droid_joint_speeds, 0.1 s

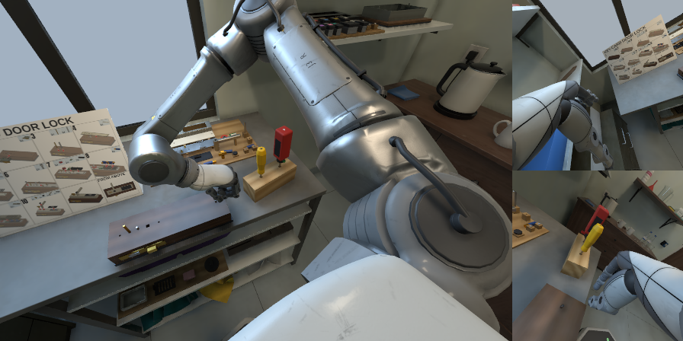R joints 104 43 -113 111 -76 95 6, 437 -198 126, -2 -9 -100, -30 -95 9, 6, tips 16 35 135, 17 67 136, 7 47 80, -11 43 71. L joints -16 86 59 129 95 -95 32, 405 514 386, 0 0 -100, -100 0 0, 104, tips 9 10 133, 25 -112 135, 7 -113 135, -11 -113 131. Torso joints 641. Base. Head -39 46. Camera 117 -49 581, 54 -44 -72, -63 -78 0

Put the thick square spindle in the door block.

[-0.03, 0.36, -0.09, -0.38, -0.25, 0.02, -0.68, 0.94, 0.000, 0.000, 0.000, 0.000, 0.000, 0.000, 0.000, 0.000, 0.000, 0.000, 0.000, 0.000, 0.00, 0.01, 0.00, 0.00, 0.00, 0.00, 0.00, 0.00, 0.000, 0.000, 0.000, 0.000, 0.000, 0.000, 0.000, 0.000, 0.000, 0.000, 0.000, 0.000, -0.002, 0.000, 0.000, 0.00, 0.00, 0.00]
